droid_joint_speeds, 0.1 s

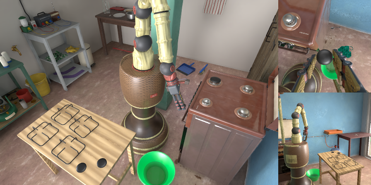R joints 6 4 33 122 69 19 59, 473 43 882, 26 29 -92, 76 -65 1, 46. Torso joints 202. Base. Camera 1055 -500 1658, -69 30 -66, 44 90 -4

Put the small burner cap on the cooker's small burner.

[-0.74, 0.71, -1.22, 0.41, -1.78, -0.10, 1.99, 0.68, 0.000, 0.000, 0.000, 0.00]
